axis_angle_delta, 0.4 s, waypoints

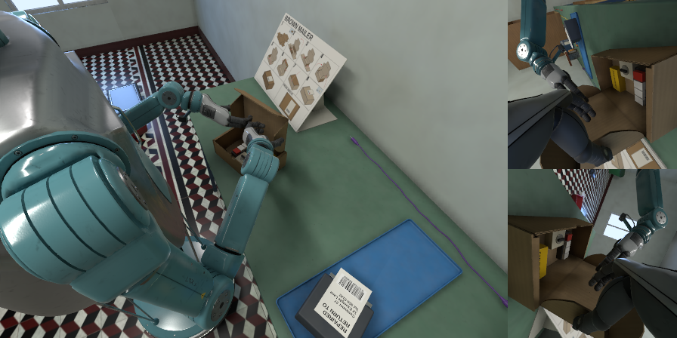R 476 -39 949, 89 17 -43, -18 98 0, 59, tips 14 7 125, 21 81 125, 4 82 125. L 465 91 948, 91 0 -42, 1 100 1, 60, tips 15 -7 124, 21 -82 125, 4 -82 125. Base. Camera 121 -430 1467, 36 49 -79, 78 -62 -2

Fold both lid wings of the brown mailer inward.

right position: -0.3 -2.4 0.9; rotation: 0.42 0.89 -0.15 8.4; gripper: 5.2; thumb: 0.2 0.8 0.0; index: 0.0 0.0 0.0; middle: 0.0 0.0 0.0
left position: -0.6 2.4 0.9; rotation: -0.56 0.81 0.15 8.5; gripper: 5.3; thumb: 0.0 -0.8 0.0; index: 0.0 0.0 0.0; middle: 0.0 0.0 0.0
base: 0.0 0.0 0.0
